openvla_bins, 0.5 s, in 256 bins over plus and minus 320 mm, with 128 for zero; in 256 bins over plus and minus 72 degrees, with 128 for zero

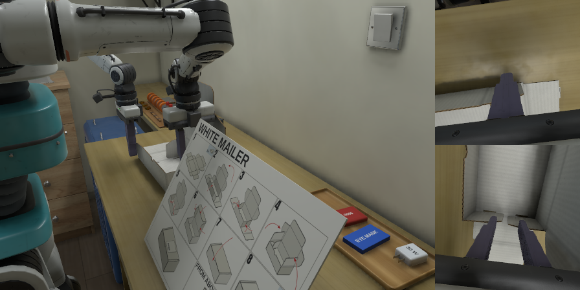R -70 52 971, 4 92 39, 88 -21 42, 41. L -282 23 1164, 2 93 38, -46 -33 83, 0. Base. Camera 494, -3 -92 -38

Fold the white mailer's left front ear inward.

128 128 128 127 128 128 83 158 129 127 124 129 125 0 128 128 128
